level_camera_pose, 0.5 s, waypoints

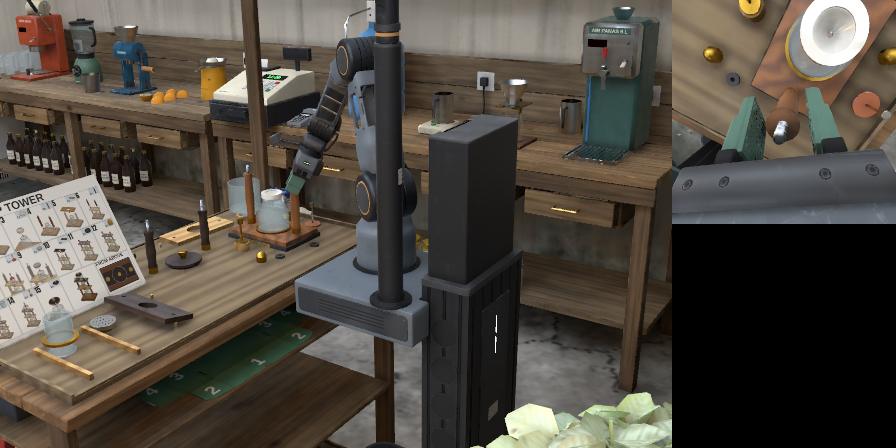R -139 656 2102, -47 88 -1, -1 0 100, 40. Base. Camera 833, -1 34 94, 100 4 0
R465664776453588499499500600040 B500500500

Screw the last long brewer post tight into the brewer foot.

R465664775477594473423499564040
